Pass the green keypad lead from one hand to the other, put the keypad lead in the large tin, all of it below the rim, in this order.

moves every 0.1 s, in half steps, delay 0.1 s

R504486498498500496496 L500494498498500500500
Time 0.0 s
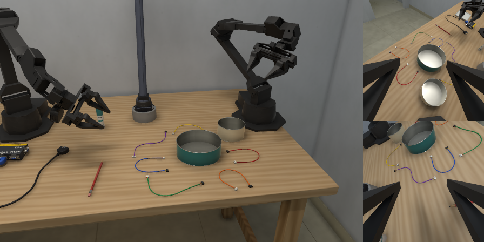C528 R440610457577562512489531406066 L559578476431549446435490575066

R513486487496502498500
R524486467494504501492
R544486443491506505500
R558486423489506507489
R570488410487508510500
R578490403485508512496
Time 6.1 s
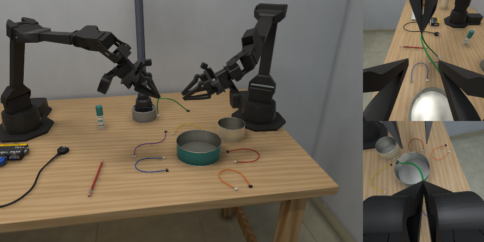C528 R481589449563578500499501400000 L501586451411544489491506599042

hold
hold
hold
hold
hold
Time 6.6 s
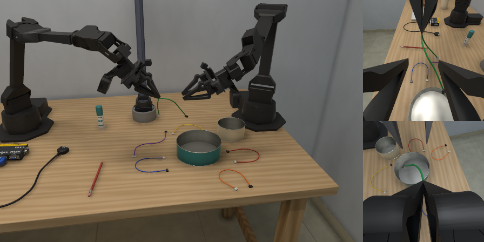C528 R481589449563578500499501400000 L501586451411544489491506599042

hold
hold
L487480495500494498497
L479480496505488493494
L470480497511480487500
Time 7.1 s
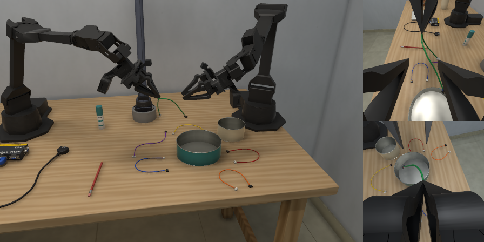C528 R481589449563578500499501400000 L501586450411545489490506599039

L464480498510478483496
L459482495510474481500
L461484492510472481497
L464490488508474481500
L468498487508478483497
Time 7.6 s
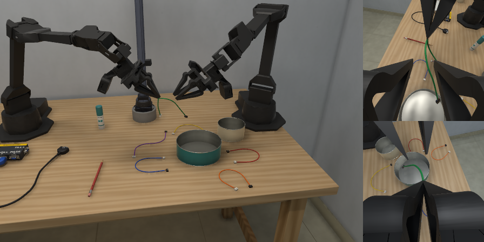C528 R481589449563578500499501400000 L495587450420558481473494596029

L474500487503484488500
L479500488499490492500
L483494490
hold
hold
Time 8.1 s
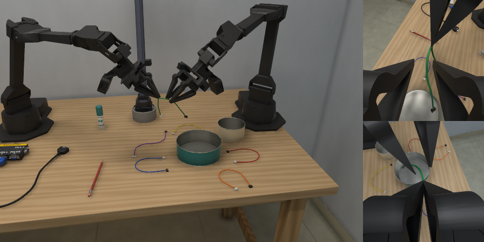C528 R481589449563578500499501400000 L490590449429567476461491592026

L493482493496500502474
hold
hold
hold
L496482496
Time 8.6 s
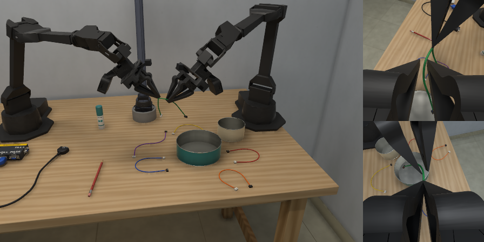C528 R481589449563578500499501400000 L490590449430567476461492592005

R496458502
hold
hold
hold
hold
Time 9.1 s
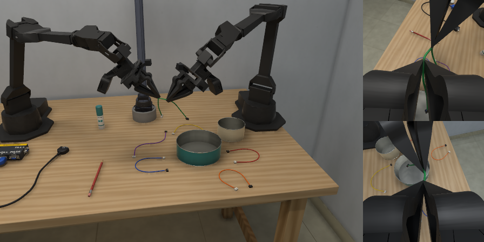C528 R481589449563578500499501400000 L490590449430567476461492592001

hold
hold
R496458502495500492530
hold
hold
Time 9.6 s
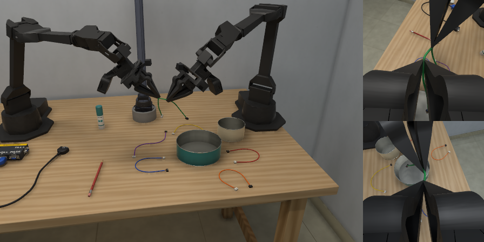C528 R481589449563578500499501400004 L490590449430567476461492592001

hold
hold
hold
hold
R494456503
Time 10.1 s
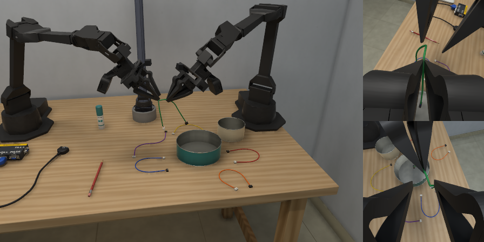C528 R481589449563578500499501400030 L490590449430567476461492592001

R490450503
R478436504495500491500
R463422508495500491536 L500482496
R447408516497500490500 L510484501498498498500
R438404525497500490500 L523486506499496492500
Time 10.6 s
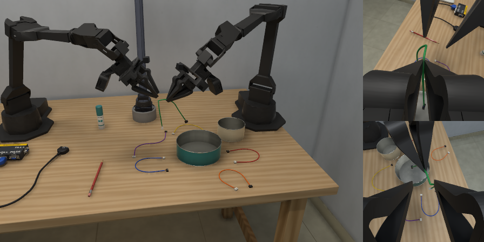C528 R479586450564577500499501400034 L490590449430567476461492592001

R438406537497500490500 L542490513500494486500
R442416543497498490500 L557492522502492480500
R452430542 L570502528501492474500
R464442538497498492500 L574512530503490470500
R477456529 L568516529503492470500
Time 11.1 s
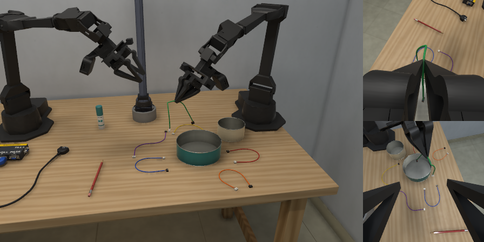C528 R468574455566575500499500400066 L499593452441577476455494589001

R486464520 L555514526501494476500
L540510520500496482500
L528502515499498488500
hold
L507488507
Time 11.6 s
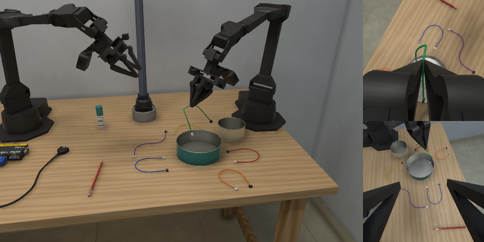C528 R467573458566575500500500400066 L508598455455586477451498587001

hold
hold
hold
hold
hold
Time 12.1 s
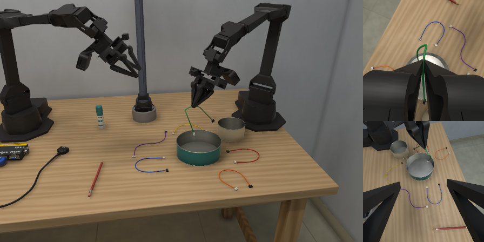C528 R467573458566575500500500400066 L509599456457587477451499587001

L506506517491500511500
L511526529488500517500
L512536535484502522500
L510538533486500522500
L507536523
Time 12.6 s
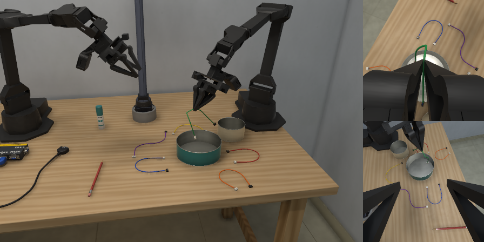C528 R467573458566575500500500400066 L510604459452584474451499587001

L506536513
L504536504498500504500
L506538495500500498500
L510552485505498491500
L512562483509498487500
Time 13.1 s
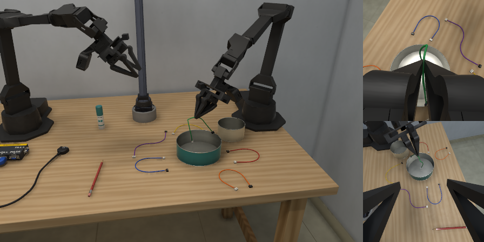C528 R467573458566575500500500400066 L512612462448580472452500588001

L501568492510498483500
L487570506510498481500
L474568515510500481500
L466564518508502481500
L469560512506504483500
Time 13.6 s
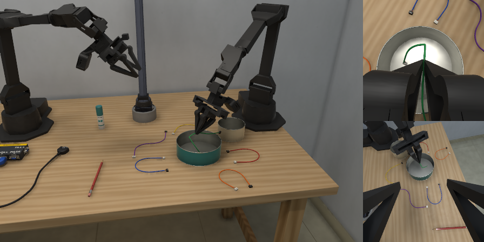C528 R467573458566575500500500400066 L512627463459588478450498586001

L476560505504502485500
L482552500503502488500
L484542498503502492500
L485522496
L487508493498502498500
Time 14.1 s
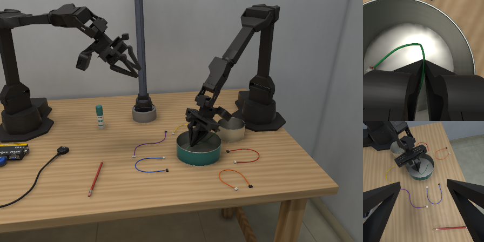C528 R467573458566575500500500400066 L509641466470594484450499587001

hold
L487492491496500502500
hold
hold
hold
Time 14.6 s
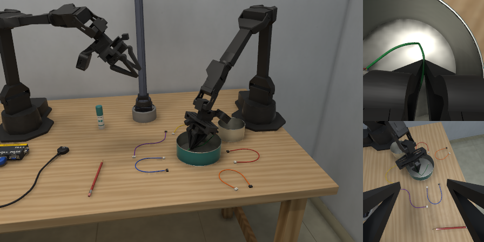C528 R467573458566575500500500400066 L509643466472595485451499587001

L489488491496500504515
hold
hold
hold
hold
